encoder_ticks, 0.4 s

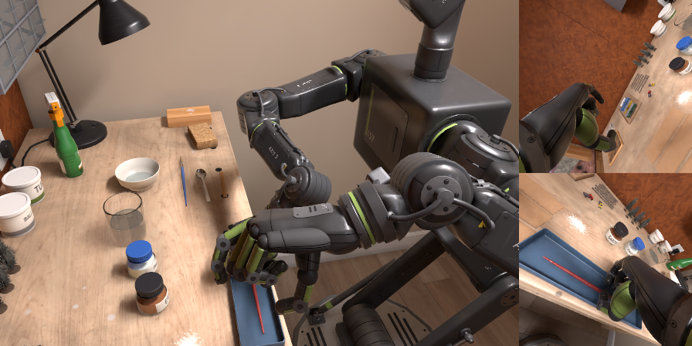R joints 83 -13 -91 86 47 -100 97, 424 162 19, 0 -7 -100, 100 -5 0, 6, tips 18 32 107, 19 61 108, 6 43 71, -10 41 62, -22 40 56. L joints 108 91 -77 117 77 -58 2, 467 418 272, 51 23 -83, -83 40 -39, 39, tips 15 -10 115, 15 -84 117, 6 -44 74, -10 -41 66, -21 -39 59. Torso joints 376. Camera 521 726 651, -17 -81 -57, -98 21 0
2996,1903,1012,3027,2585,910,3154,6,18,32,107,19,61,108,6,43,71,-10,41,62,-22,40,56,3276,3085,1172,3385,2924,1384,2066,39,15,-10,115,15,-84,117,6,-44,74,-10,-41,66,-21,-39,59,376

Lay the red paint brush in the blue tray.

3047,1904,1030,3034,2634,898,3152,6,18,31,106,19,61,108,6,43,74,-10,41,65,-22,39,60,3277,3084,1173,3383,2926,1381,2065,40,15,-9,115,15,-85,117,7,-43,75,-10,-40,65,-21,-39,59,375
